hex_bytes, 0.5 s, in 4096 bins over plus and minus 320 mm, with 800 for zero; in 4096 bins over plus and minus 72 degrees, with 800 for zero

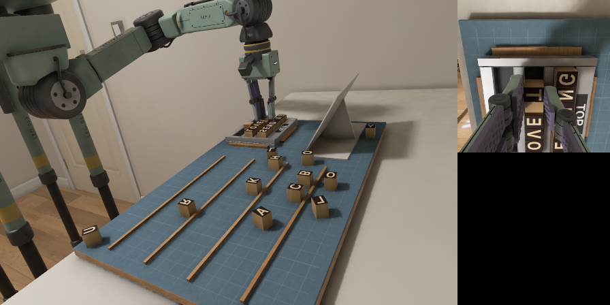R 59 228 771, 1 100 1, 85 0 -53, 21. Base. Camera 295, -6 39 92, 99 16 0

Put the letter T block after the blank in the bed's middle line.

7FE800801800800800B33800800800
